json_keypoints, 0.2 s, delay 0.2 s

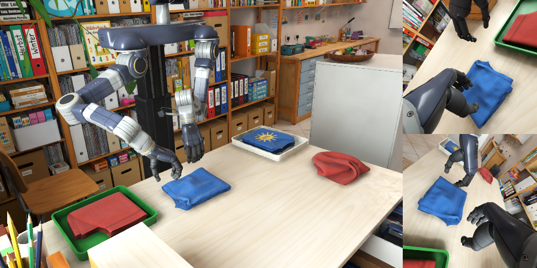R 438 -324 165, 0 0 -100, 28 96 0, 41, tips 15 19 125, 21 75 126, 4 74 125, -13 75 122, -28 77 109. L 355 -150 152, -23 10 -97, -88 40 26, 42, tips 15 -18 124, 21 -75 125, 4 -76 126, -12 -76 122, -28 -78 109. Base. Camera 1251 -853 717, -70 61 -38, 67 74 -5
{"right": {"points": [438.2, -323.3, 284.7, 429.6, -352.8, 164.8, 446.8, -294.7, 164.6], "thumb": [15.0, 18.9, 124.6], "index": [20.9, 74.6, 125.7], "middle": [4.0, 74.4, 125.4], "ring": [-12.5, 74.9, 121.7], "little": [-27.8, 76.5, 109.1]}, "left": {"points": [382.8, -162.2, 268.1, 327.5, -137.4, 160.0, 382.0, -162.5, 144.1], "thumb": [14.8, -18.5, 124.3], "index": [21.0, -75.5, 125.2], "middle": [4.0, -75.6, 125.7], "ring": [-12.3, -75.7, 121.6], "little": [-27.7, -77.8, 108.9]}, "base": [0.0, 0.0, 0.000]}

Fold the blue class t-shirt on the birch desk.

{"right": {"points": [437.0, -326.8, 292.3, 427.6, -356.0, 172.4, 446.1, -298.3, 172.2], "thumb": [15.5, 18.3, 123.7], "index": [20.9, 74.5, 125.7], "middle": [3.6, 74.8, 125.0], "ring": [-12.5, 74.6, 121.6], "little": [-27.7, 76.6, 109.1]}, "left": {"points": [398.1, -132.6, 266.2, 332.5, -121.7, 161.5, 390.9, -132.1, 142.4], "thumb": [14.9, -18.6, 124.6], "middle": [4.0, -75.7, 125.7], "ring": [-12.3, -75.8, 121.6], "little": [-27.6, -77.2, 108.9]}, "base": [0.0, 0.1, 0.000]}
